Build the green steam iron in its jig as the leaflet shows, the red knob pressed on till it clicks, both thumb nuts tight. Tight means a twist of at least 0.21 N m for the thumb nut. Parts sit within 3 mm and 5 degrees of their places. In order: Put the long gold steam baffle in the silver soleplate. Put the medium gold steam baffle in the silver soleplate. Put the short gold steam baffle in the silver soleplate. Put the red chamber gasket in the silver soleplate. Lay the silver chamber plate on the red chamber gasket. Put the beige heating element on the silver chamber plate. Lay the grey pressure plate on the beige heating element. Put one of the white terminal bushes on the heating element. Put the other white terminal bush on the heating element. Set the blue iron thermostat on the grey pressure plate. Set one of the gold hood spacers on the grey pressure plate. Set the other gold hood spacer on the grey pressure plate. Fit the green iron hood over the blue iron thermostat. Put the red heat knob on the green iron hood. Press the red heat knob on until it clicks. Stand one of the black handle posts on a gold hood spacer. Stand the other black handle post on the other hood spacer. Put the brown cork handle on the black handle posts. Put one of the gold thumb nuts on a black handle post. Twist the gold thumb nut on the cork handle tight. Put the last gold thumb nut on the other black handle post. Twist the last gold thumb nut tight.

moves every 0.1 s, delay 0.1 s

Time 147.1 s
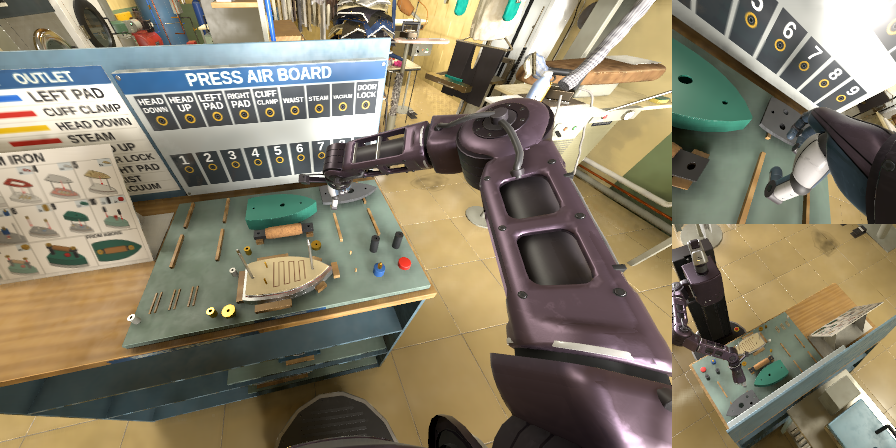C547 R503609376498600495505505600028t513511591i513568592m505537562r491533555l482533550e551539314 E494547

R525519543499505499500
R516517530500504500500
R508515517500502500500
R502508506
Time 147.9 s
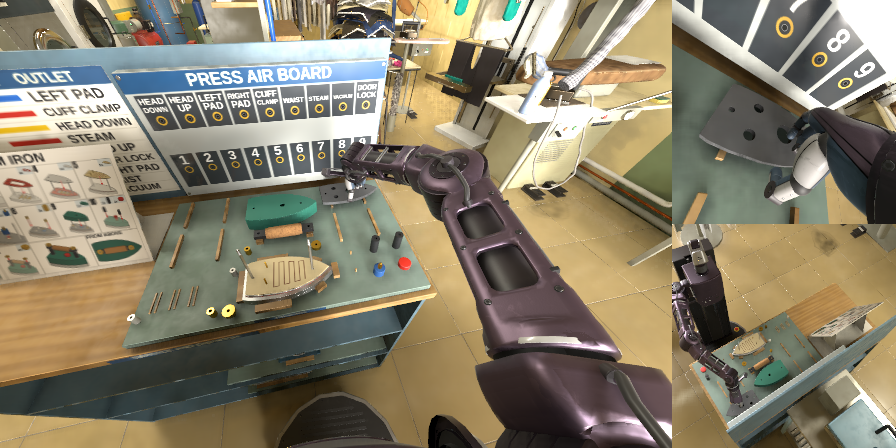C547 R512618391499600493511507599028t513511591i513568592m505537562r491533555l482533550e545552316 E494547

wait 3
R498499498
hold
hold
R499499499
hold
R499503499
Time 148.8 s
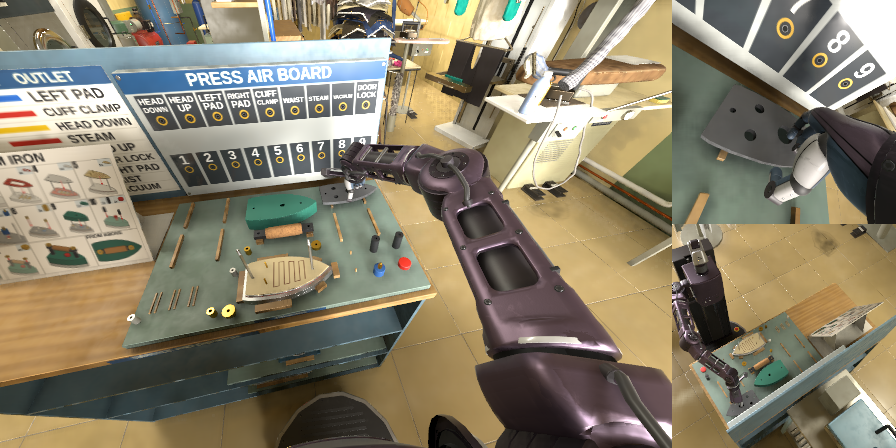C547 R512618391499600493511507599028t513511591i513568592m505537562r491533555l482533550e545552316 E494547

R498510499
R497515498
R498516498
R499512499
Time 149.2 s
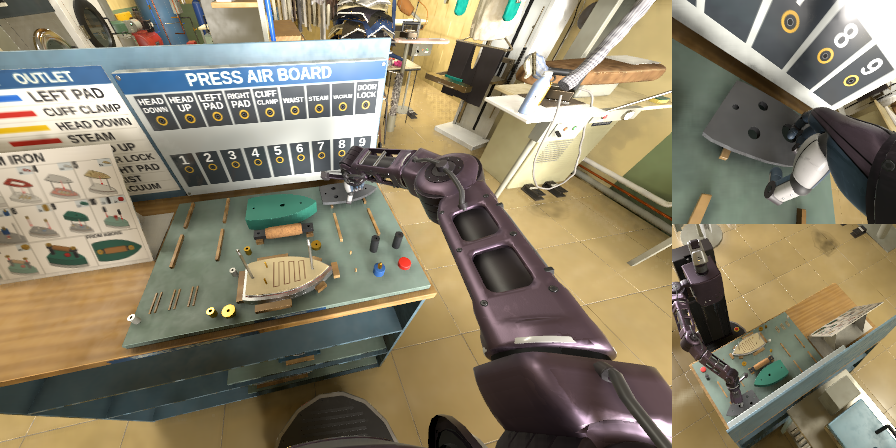C547 R512623391499600493511507599028t513511591i513568592m505537562r491533555l482533550e543555316 E494547

R499506499
Rm500500501
hold
hold
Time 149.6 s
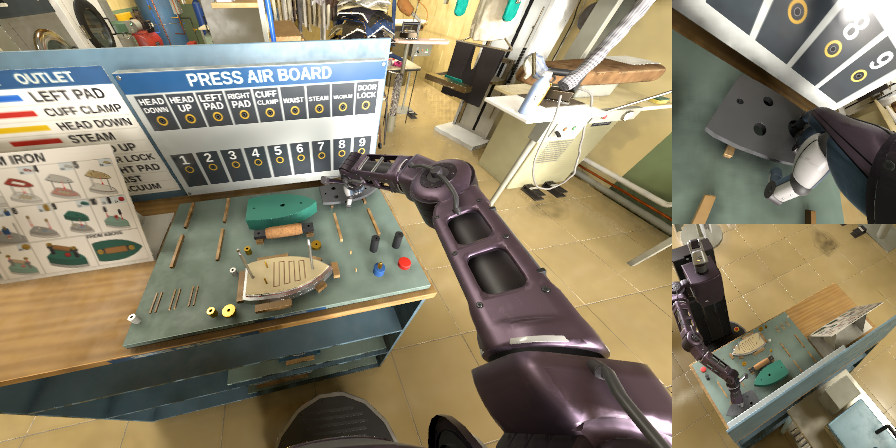C547 R512624392499600493511507599028t513511591i513568592m505536562r491533555l482533550e543556316 E494547

Rt500505500i500495500
hold
Ri501495500
Rt500502500i500499500
Rt500502500
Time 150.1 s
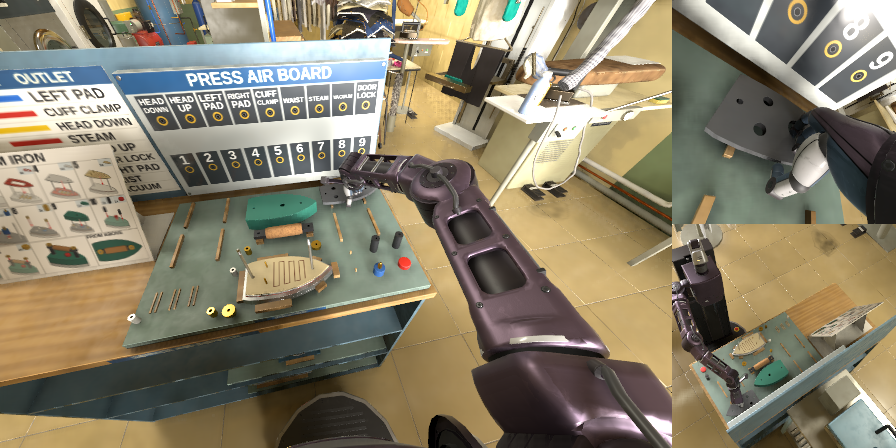C547 R512624392499600494511507599021t513517591i513564592m505536562r491533555l482533550e543556316 E494547

hold
Rt500502499i501493498m500501500r500500499l500500499
Rt501511497i503485494m500500498r500500498l501500498
Rt502519493i504478489m500500497r500500497
Rt503521492i505478488m500500497l501500498
R498499497t504522491i505477488r500500498l501500498
